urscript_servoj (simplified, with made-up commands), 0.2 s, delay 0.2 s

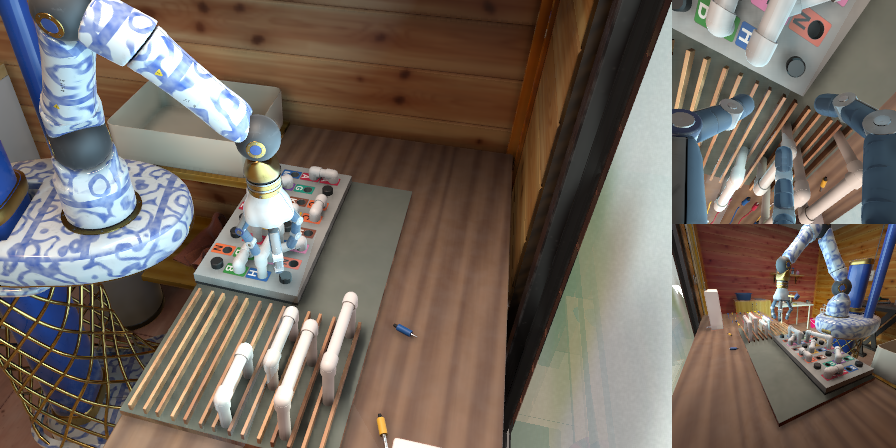R joints 59 23 44 121 -23 42 16, 426 -134 149, 5 0 -100, 96 -27 5, 61, tips 0 -38 147, 33 19 147, -33 19 147. Torso joints 549. Base. Camera 540 -947 920, 0 76 -65, 100 0 1
servoj([1.0238, 0.4074, 0.7754, 2.1080, -0.4099, 0.7303, 0.2854])
rq_move(146)
set_thumb([0.000, -0.038, 0.147])
set_index([0.033, 0.019, 0.147])
set_middle([-0.033, 0.019, 0.147])
set_torso([0.549])
set_base([0.000, 0.000, 0.0000])

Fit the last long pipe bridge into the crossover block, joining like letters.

servoj([1.1394, 0.5296, 0.7261, 1.9171, -0.4680, 0.7774, 0.0991])
set_middle([-0.034, 0.019, 0.147])
